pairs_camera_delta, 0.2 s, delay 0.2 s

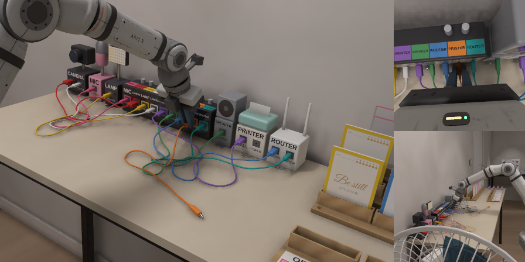R -23 -26 1169, 19 67 72, 83 29 -49, 10. Camera 508, 8 -91 -41

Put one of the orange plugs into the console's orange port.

position x=+9 y=-4 z=+12 rotation rx=+0.9 ry=+0.3 rz=-0.7 grip=-10
